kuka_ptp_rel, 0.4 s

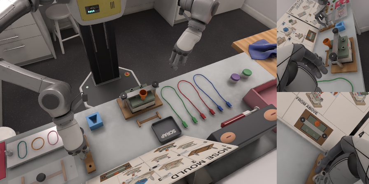R joints 68 65 -85 105 44 -52 74, 717 -285 48, 0 0 -100, 100 1 0, 3, tips 17 40 134, 26 58 135, 7 61 136, -11 47 60. L joints 43 56 -24 126 80 -81 5, 568 192 174, 0 0 -100, -51 86 0, 39, tips 14 -23 134, 25 -79 135, 6 -78 135, -11 -44 71. Torso joints 679. Base. Camera 1002 -201 716, -53 26 -81, 42 91 1

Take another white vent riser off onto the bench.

R: PTP_REL {A1 0.04, A2 0.07, A3 -0.06, A4 -0.09, A5 0.27, A6 0.42, A7 -0.60}
R: GRIP(6.6)
R: SET_thumb({thumb_x 2.7, thumb_y -7.4, thumb_z 1.5})
R: SET_index({index_x 0.9, index_y 2.1, index_z 0.9})
R: SET_middle({middle_x 0.0, middle_y 5.1, middle_z 2.0})
L: GRIP(39.4)
